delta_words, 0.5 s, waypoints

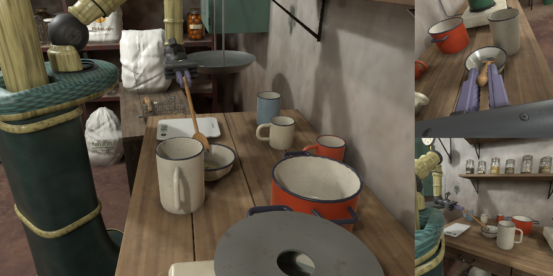R -75 309 1041, 23 25 -94, -97 1 -23, 12. Camera 508, -1 44 90, 100 2 0

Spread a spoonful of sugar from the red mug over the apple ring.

R right 23 up 19 away 4 tipaway 5 tipleft 1 close 9
